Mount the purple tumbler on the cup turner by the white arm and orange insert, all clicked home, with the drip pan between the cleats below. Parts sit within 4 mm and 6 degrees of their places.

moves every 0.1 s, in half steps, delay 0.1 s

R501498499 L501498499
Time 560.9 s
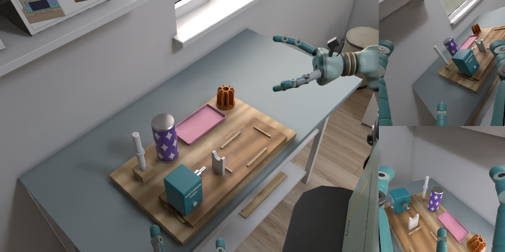C545 R550646443400507500502526597142t500418647i571541647m429541647e636700415 L486668333487507599599505513142t500582647i571459647m429459647e525711234

B502496498
B505484494
B510469488
B515455482
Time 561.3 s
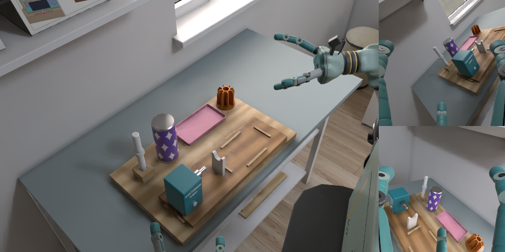C545 R551645445400507501503525597142t500418647i571541647m429541647e636700417 L486668336488506599599505512142t500582647i571459647m429459647e525711237

B518446478
R503504511 B519443477
B517447479
B514457483
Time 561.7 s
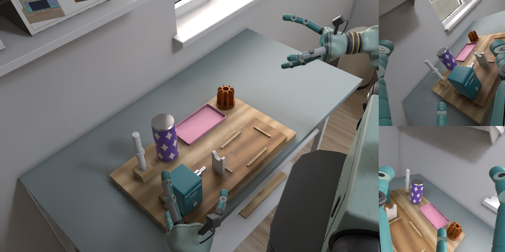C545 R561647473401507507509527596142t500418647i571541647m429541647e644700435 L490668368494508600600505506142t500582647i571459647m429459647e522711262

B510472488
B505488495
hold
hold
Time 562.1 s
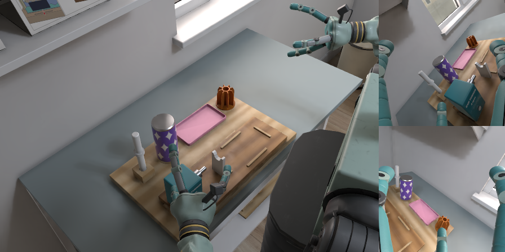C545 R567646483401507510511526596142t500418647i571541647m429541647e649700446 L492667381496507600600505503142t500582647i571459647m429459647e521711276

hold
hold
hold
hold
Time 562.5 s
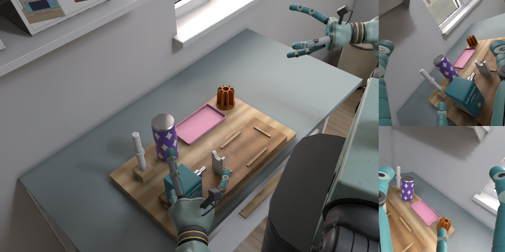C545 R566646482401507510511526596142t500418647i571541647m429541647e649700446 L492668379496507600600505503142t500582647i571459647m429459647e521711277

hold
hold
hold
hold
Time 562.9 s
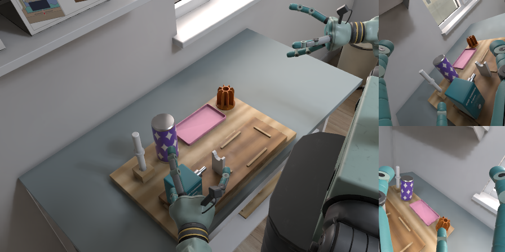C545 R566646482401507510511526596142t500418647i571541647m429541647e649700446 L492668379496507600600505503142t500582647i571459647m429459647e521711277

hold
L501498499
hold
R497500497501498499500
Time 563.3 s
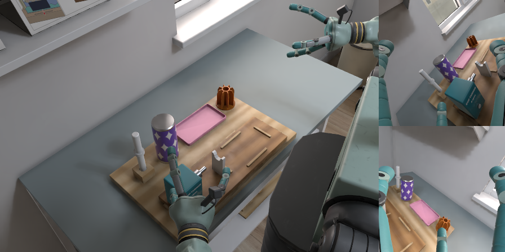C545 R566646482401507510511526596142t500418647i571541647m429541647e649700446 L492668379496507600600505503142t500582647i571459647m429459647e521711277

R491504497501498496500
R477514498504494490500
R462528499508490483500
R443542498514484474500
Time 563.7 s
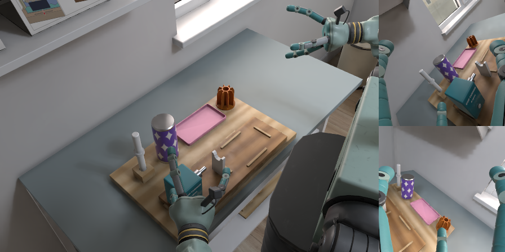C545 R564648482401510508510525596142t500418647i571541647m429541647e649699447 L492668379496507600600505503142t500582647i571459647m429459647e521711277

R429554498516480469500
R418560499518476464500
R412562499518476462500
R409564499519476460500
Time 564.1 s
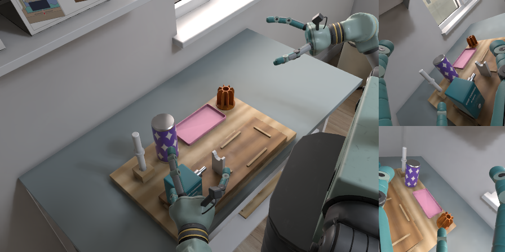C545 R553657482403526499503515599142t500418647i571541647m429541647e650693454 L492668379496507600600505503142t500582647i571459647m429459647e521711277

R411564497519476460500
R411566497521476461500
R411566497521474461500e451412594
R414564497521476461500e438410593
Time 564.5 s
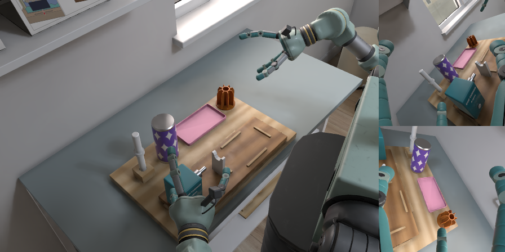C545 R538668482412547490491505599142t500418647i571541647m429541647e647681469 L492668379496507600600505503142t500582647i571459647m429459647e521711277

R417562497519476463500e424420585
R421558499518478464500e412432574
R421556499516480466500e399452561
R422556500516480466500e385470550
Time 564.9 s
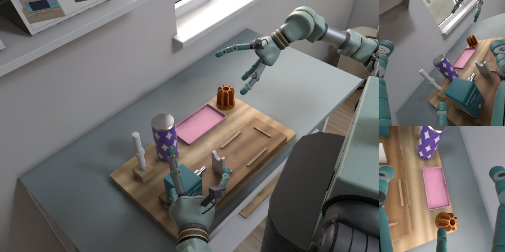C545 R525679482425564485478498598142t500418647i571541647m429541647e636669482 L492668379496507600600505503142t500582647i571459647m429459647e521711277

R419560497518478464500e369490538
R417564497519476463500e355502527
R415562496521476461500
R417562497521474461500
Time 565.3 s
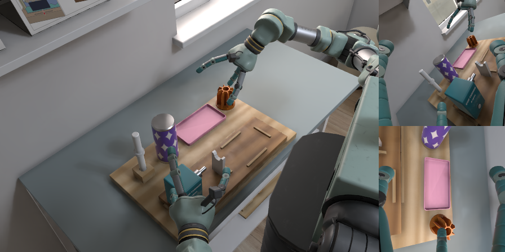C545 R513690482441579484466494594142t500418647i571541647m429541647e617666489 L492668379496507600600505503142t500582647i571459647m429459647e521711277

R424560498521474461500
R432558501519474460500
R441556504519476460500
R446556507519476460500
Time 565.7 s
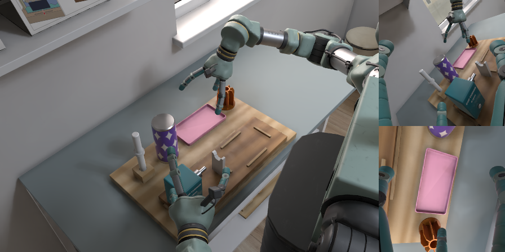C545 R501700482462591486452493587142t500418647i571541647m429541647e594664490 L492668379496507600600505503142t500582647i571459647m429459647e521711277

R452554509521476461500e382462484
R461552512521476461500e388456481
R471548513521476464500e399452481
R478542515519478466500e406456476
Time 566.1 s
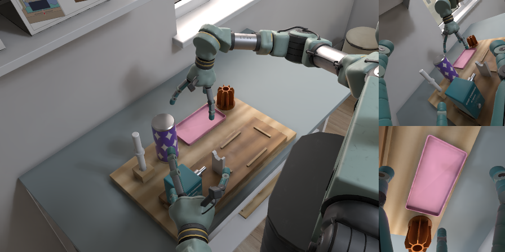C545 R494710484484598492439496579142t500418647i571541647m429541647e576659488 L492668379496507600600505503142t500582647i571459647m429459647e521711276

R483532512515482473500e425462477
R489520509511488480500e444472480
hold
hold
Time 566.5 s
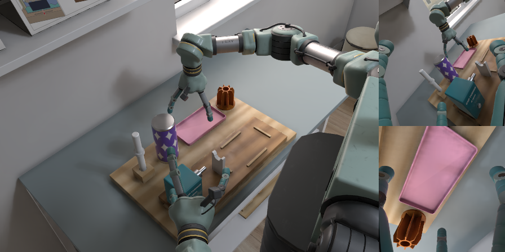C545 R491715486499600499432500573142t500418647i571541647m429541647e563653484 L491668379496507600600505503142t500582647i571459647m429459647e521711276

hold
R501498499
hold
hold
R501504499
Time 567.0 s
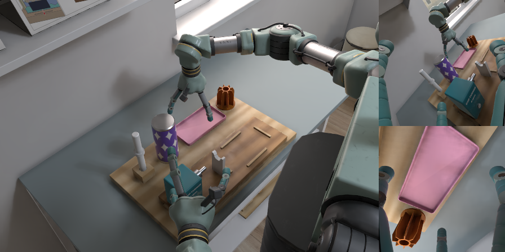C545 R491716486500600500431500573142t500418647i571541647m429541647e562652484 L492668379496507600600505503142t500582647i571459647m429459647e521711276

R501512499
R503526497e493504496
R503538497
R503550497
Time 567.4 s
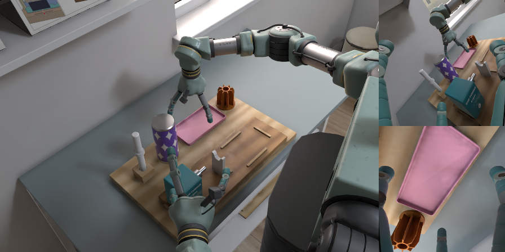C545 R491718486500600500431500573142t500418647i571541647m429541647e562653483 L492668379496507600600505503142t500582647i571459647m429459647e521711276

R503556500
R503556500
R503550500
R501538499
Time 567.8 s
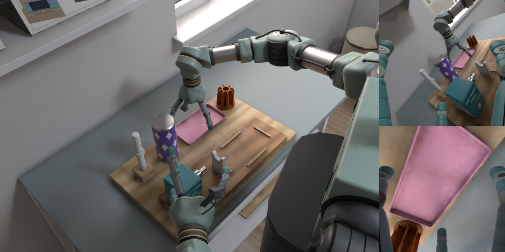C545 R491727486500600500431500573142t500418647i571541647m429541647e561656482 L492668379496507600600505503142t500582647i571459647m429459647e521711276

R503526497
hold
hold
hold
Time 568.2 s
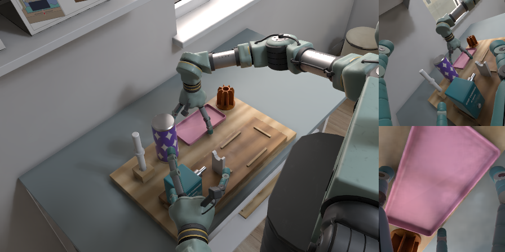C545 R491732486500600500431500573142t500418647i571541647m429541647e561659481 L492668379496507600600505503142t500582647i571459647m429459647e521711276

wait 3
R504496499
hold
hold
R503496497
hold
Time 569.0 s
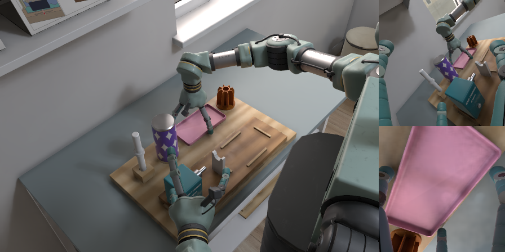C545 R492732486500600500431500573142t500418647i571541647m429541647e561659481 L492668379496507600600505503142t500582647i571459647m429459647e521711276

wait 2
Rt500508500i493496500m507496500
Rt500512500i490494500m510494500
Rt500509500i494497500m506497500
Rt500501502i498499502m502499502
Rt500505503i494495504m506495504
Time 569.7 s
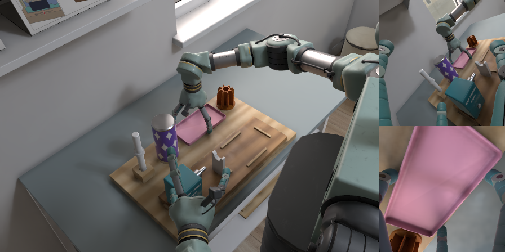C545 R492732486500600500431500573133t500425646i564538647m436538647e561659481 L492668379496507600600505503142t500582647i571459647m429459647e521711276

Rt500508503i489491504m511492504
R504486496i490492503m510492503
R508466491t500511501i491492501m508492501
R519444480500498500500t500512502i493492501
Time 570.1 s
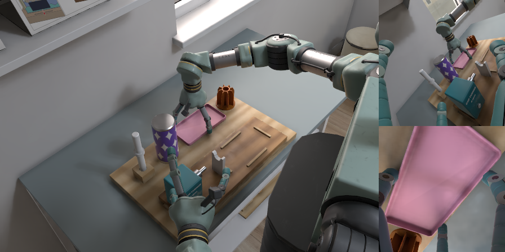C545 R492731486500600500431500573128t500424648i560536649m440536649e561659481 L492668379496507600600505503142t500582647i571459647m429459647e521711277

R533428465497498500500i495492501m504493501
R553432448t500511502
R574448432496498499500
R586466422496498499500i496491501m504491501e568498527
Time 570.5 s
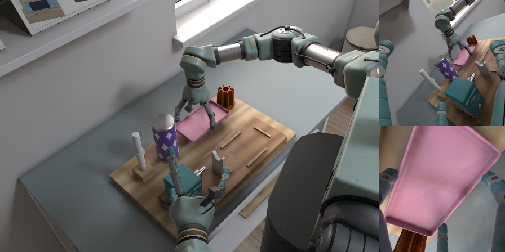C545 R496723482500600499431500572126t500424647i559536649m441536649e566654485 L492668379496507600600505503142t500582647i571459647m429459647e521711276

R595478416496496499500
R596486415
R595490413496498499500i498491501m502492501
R592500416494498497500
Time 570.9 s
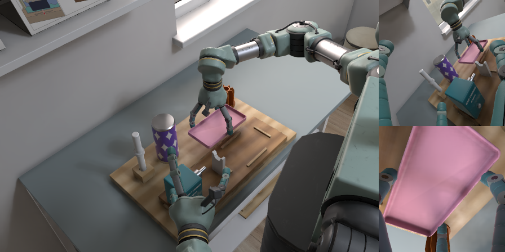C545 R510718470500600498430502571126t500424647i559535649m441535649e577654490 L492668379496507600600505503142t500582647i571459647m429459647e521711276

R585514421
R574524432
R557528447497498497500
R539522463t500513503i499491501m501492501
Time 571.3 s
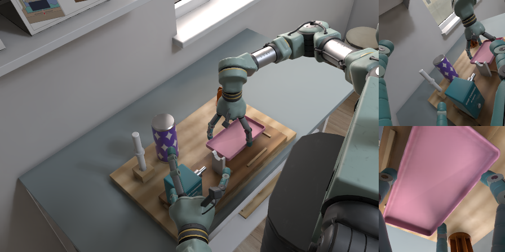C545 R523720457501600496429504570127t500423647i560535649m441535649e585656491 L492668379496507600600505503142t500582647i571459647m429459647e521711276

R522514477
hold
R504500496
hold
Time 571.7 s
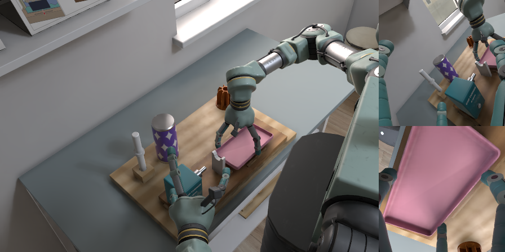C545 R528723453502600495429505570127t500423647i560534649m441534649e587658491 L492668379496507600600505503142t500582647i571459647m429459647e521711277

hold
R500502500
R500508503501502501500
R502510507
R500510511
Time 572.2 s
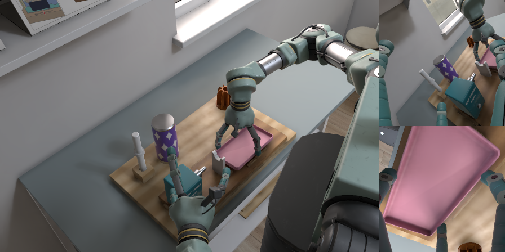C545 R528724453502600495429505570127t500423647i560534649m441534649e587658491 L492668379496507600600505503142t500582647i571459647m429459647e521711277

R500506511
R500506506t500514503m500492500
R501504499504500499500
R501506496
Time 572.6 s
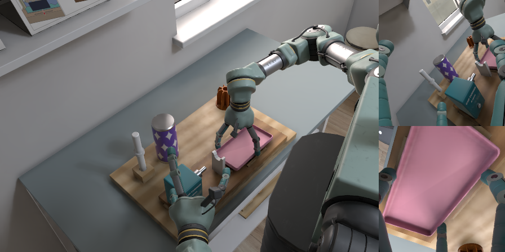C545 R528726454502600495429504570127t500422646i561533649m441534649e588659491 L492668379496507600600505503142t500582647i571459647m429459647e521711277

hold
R501502499503500500500
R501498499
hold
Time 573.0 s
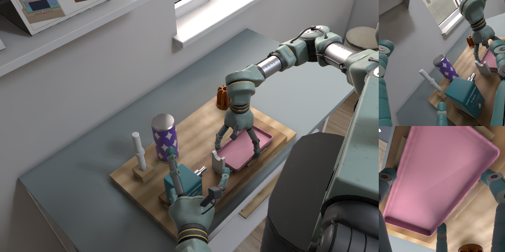C545 R528727454502600497429503570127t500422647i560533649m441534649e587659491 L491668379496507600600505503142t500582647i571459647m429459647e521711277

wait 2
R501496499t500507502i499496500m500496500
R501494499t500499500i500499500m501500500
R501492499t500499500i501501500m499501500
R501490499t500498500i503501501m497501501
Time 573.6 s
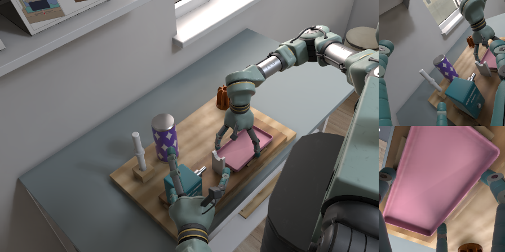C545 R528727454502600498429503570128t500421646i561534649m441535649e587659491 L492668379496507600600505503142t500582647i571459647m429459647e521711277

Rm497501500
Rt500498500i502501500m498501500
Rt500501500i502502498m497502498
Ri503503498m496502498
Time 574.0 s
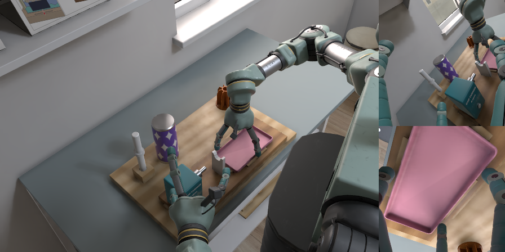C545 R528726454502600498429503570134t500419646i564535649m438536649e587659491 L492668379496507600600505503142t500582647i571459647m429459647e521711277

Rt500503500i503503498m495502498
hold
R496482496t500511500i495498499m505497499e493500499
R484454490t500514500i491495499m510495499e480488500
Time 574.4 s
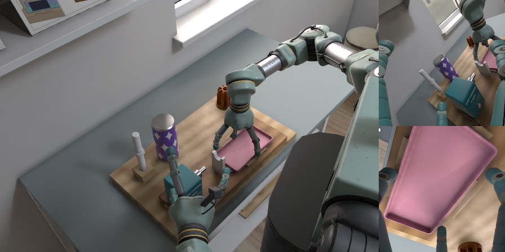C545 R528726454502600498429503571138t500422646i566538647m434538647e587658491 L492668379496507600600505503142t500582647i571459647m429459647e521711277

R463428481500504503500t500513500i491495499m510495499
R436412471500508508500t500508500i491495500m510494500
R416410463500512511500i490494500m511494500
R400412459502516513500t500504500i490494500m511493500
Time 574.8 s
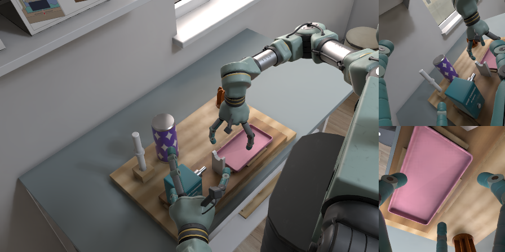C545 R522716451500600498431501572109t500437647i555532647m446531646e582656490 L492668379496507600600505503142t500582647i571459647m429459647e521711277

R396414458503518514500t500505500i490494500m511494500
R395416457503518514500t500507500i490494500m511494500
R395416457502518516500t500508500i490494500m511494500
R395414457502518516500t500509500i490494500m510494500e405466458
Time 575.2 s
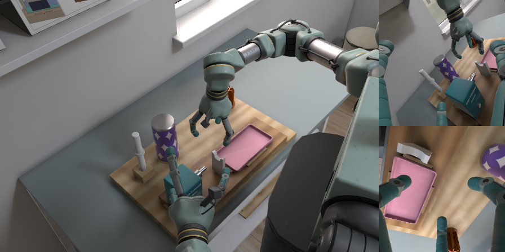C545 R505703445493600499438496578085t500444647i543524647m460524646e568651487 L491668379496507600600505503142t500582647i571459647m429459647e521711277

R395416457502518516500t500509500i489494500m510494500e410468455
R395418457502518516500t500510500i489494500m510494500
R393424458502518516500t500512500i489494500m510494500
R393432461500518517500t500512500i490494500m508495500
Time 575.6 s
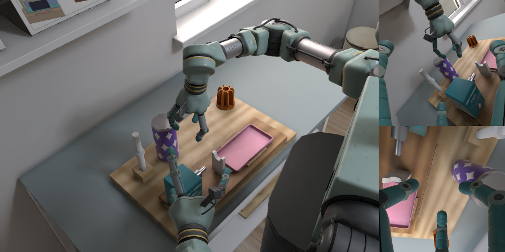C545 R488690438485599501447491584059t500455647i530517647m471517647e553645480 L491668379496507600600505503142t500582647i571459647m429459647e521711276

R392446465500518517500t500512500i495497500m504497500
R391460469499518518500t500512500i496498500m503498500e434474445
R391476475499520518500t500501499i497498499m503499499e438482443
R394488481499520518500t500503498i492495497m508496497e441482443
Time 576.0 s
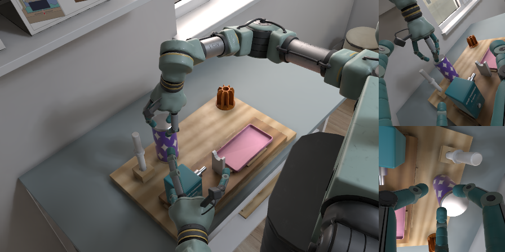C545 R470681432476597503456487589039t500470647i523513647m477513647e541640471 L491668379496507600600505503142t500582647i571459647m429459647e522711276

R405500483500518517500t500502500i499500500m500501500e452492448
R422506489499516516500t500506500i496498499m503498499
R448510491500510511500t500508499i494497498m506496498
R470514496500506508500t500501501i502501501m498501501
